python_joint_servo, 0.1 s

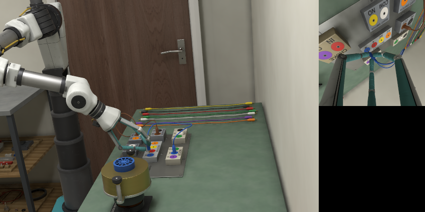R joints 104 116 -131 119 79 -26 -23, 411 -558 68, 66 18 -73, 65 35 68, 12, tips 0 -16 199, 10 5 198, -10 5 198. Torso joints 459. Base. Camera 516 -1955 664, -3 95 -31, 99 0 -11
arm.servo_j([1.823, 2.026, -2.287, 2.074, 1.376, -0.453, -0.396])
arm.gripper.move(0.012)
arm.move_thumb(0.000, -0.016, 0.199)
arm.move_index(0.010, 0.005, 0.198)
arm.move_middle(-0.010, 0.005, 0.198)
torso.move(0.459)
base.move(0.000, 0.000, 0.000)

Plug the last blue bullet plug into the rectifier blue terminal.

arm.servo_j([1.823, 2.026, -2.288, 2.074, 1.375, -0.453, -0.396])
arm.gripper.move(0.000)
arm.move_thumb(0.000, -0.017, 0.199)
arm.move_index(0.001, 0.003, 0.195)
arm.move_middle(-0.001, 0.004, 0.195)
